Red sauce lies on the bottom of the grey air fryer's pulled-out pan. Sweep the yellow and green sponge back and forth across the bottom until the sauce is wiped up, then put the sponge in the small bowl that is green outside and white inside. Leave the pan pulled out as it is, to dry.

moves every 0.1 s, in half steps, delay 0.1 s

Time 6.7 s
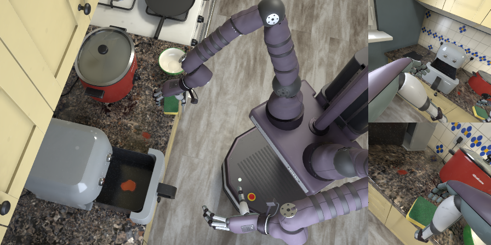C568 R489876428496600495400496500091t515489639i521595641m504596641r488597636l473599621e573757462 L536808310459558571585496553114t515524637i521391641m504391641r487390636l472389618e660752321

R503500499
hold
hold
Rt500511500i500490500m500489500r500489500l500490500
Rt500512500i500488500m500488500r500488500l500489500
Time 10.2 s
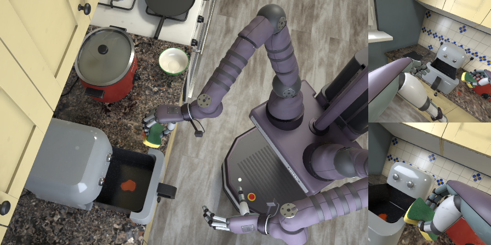C568 R472825372448582477415448507035t516509640i522560641m504558641r487554637l473554621e571756452 L536808310459558571585496553114t515524637i521391641m504391641r487390636l472389618e660752321

R463488401
R469498421495498497500e428540464
R479504445e447532474
R489502471
hold
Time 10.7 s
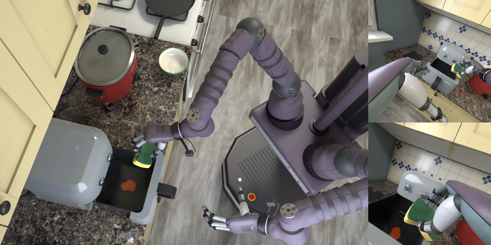C568 R465822352450582473414450508035t517509640i522560641m504558641r487554637l473554621e555763444 L536808310459558571585496553114t515524637i521391641m504391641r487390636l472389618e660752321

hold
hold
hold
R494504484494500501500
R483512464492502502500
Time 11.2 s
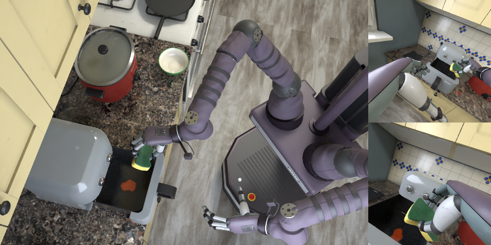C568 R465823351450582473414450508035t517509640i522560641m504558641r487554637l473554621e554764443 L536808310459558571585496553114t515524637i521391641m504391641r487390636l472389618e660752321

R468528440487504501500
R458546423486506500500
R453568420486506495500
R453586427487504491500
R456594447493502486500
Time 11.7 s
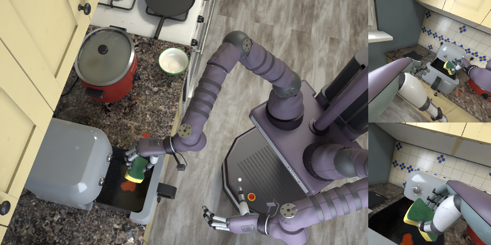C568 R458829339449580468414451514035t517509640i522560641m504558641r487554637l473554621e544772435 L536808310459558571585496553114t515524637i521391641m504391641r487390636l472389618e660752321

R462592463501500481500
R471586475506498477500e455566467
R478584483512496475500
R479582488516494472500
R477578492520494470500
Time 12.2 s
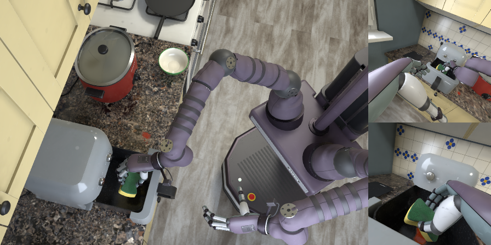C568 R451847331460586468408463514035t517509640i522560641m504558641r487554637l473554621e534785426 L536808310459558571585496553114t515524637i521391641m504391641r487390636l472389618e661752321

R471574493522492467500
R466568494526490465500
R465560495525488466500
R466552496523488470500
R472540498518490476500
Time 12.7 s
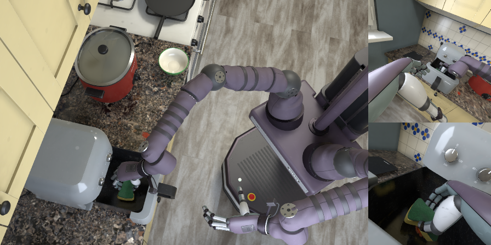C568 R446863330482597482402483505035t517509640i522560641m504558641r487554637l473554621e528799418 L536808310459558571585496553114t515524637i521391641m504391641r487390636l472389618e661752321

R478528500515492481500
R487516501t498509499
hold
hold
hold
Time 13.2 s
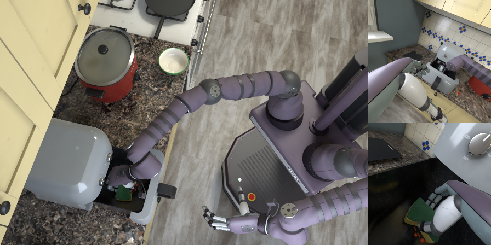C568 R443869330496599491400496499036t517508640i522560641m504558641r487554637l473554621e526809410 L536808310459558571585496553114t515524637i521391641m504391641r487390636l472389618e661752321

hold
hold
R499504497
R498508492500502500500
R497508486
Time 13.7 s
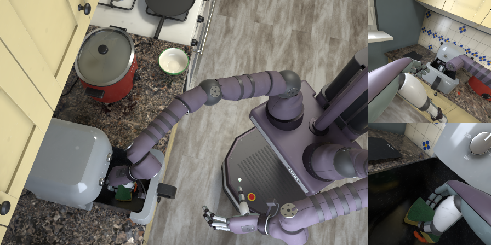C568 R443869330496599491400496499036t517508640i522560641m504558641r487554637l473554621e526810410 L536808310459558571585496553114t515524637i521391641m504391641r487390636l472389618e661752321

R498506482500504500500
R497504479
R498504482
R501504496r501498499
R507502512499498502500
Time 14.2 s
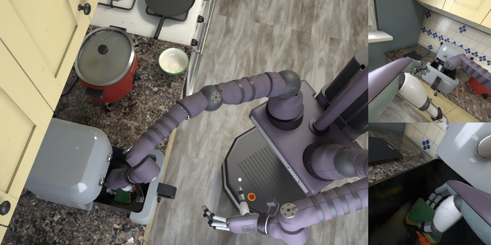C568 R442870327496600491400496501036t516508640i522559641m504558641r487554637l473554621e527812405 L536808310459558571585496553114t515524637i521391641m504391641r487390636l472389618e661752321

R511502529
R514502541499496502500r500498499
R514502551
R513502552500496500500
R513502549r500498499
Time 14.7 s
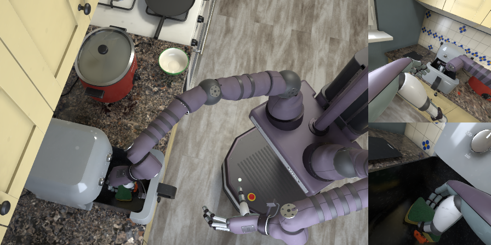C568 R443870331496599491400496499035t517509640i522560641m504558641r487555637l473554621e526809412 L536808310459558571585496553114t515524637i521391641m504391641r487390636l472389618e661752321

R511502541
R512492522501500498500
R513482502499500497500
R517482485498500496500r501498499
R520486475498500496500
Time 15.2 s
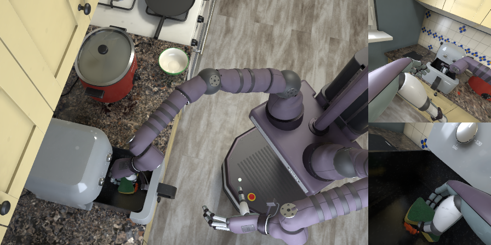C568 R445869337497600491400496498035t517509640i522560641m504558641r487555637l473554621e525805419 L536808310459558571585496553114t515524637i521391641m504391641r487390636l472389618e661752321

R519502472498500496500r501498499
R516516472498500496500r500499499
R510518475
R504512476499502497500
R500506471r500499500
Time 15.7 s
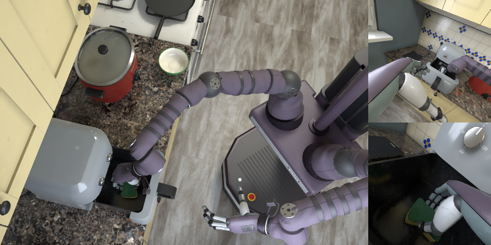C568 R448869332499599489400499498035t516509640i522560641m504558641r487557636l473554621e526806416 L536808310459558571585496553114t515524637i521391641m504391641r487390636l472389618e661752321

R497504464501504498500
R496504466
R498502470500504500500
R504490493500500500500
R514478514498498499500
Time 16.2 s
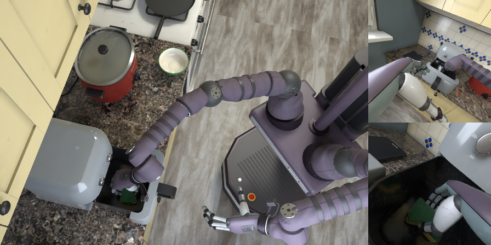C568 R447870326501599490400500500035t515509640i522560641m504558641r487557637l473554621e527810408 L536808310459558571585496553114t515524637i521391641m504391641r487390636l472389618e661752321

R522476539498496499500
R529484553497496498500
R531502555498496496500
R528520548
R520522535
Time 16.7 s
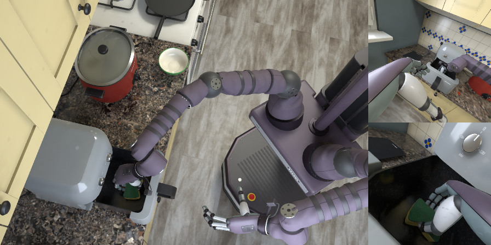C568 R451867332502599489400501498035t515509640i522560641m504559641r487558637l473554621e526804417 L536808310459558571585496553114t515524637i521391641m504391641r487390636l472389618e661752321

R513514528
R508508524501500498500
R506506523
R504504522
R503504517501502498500
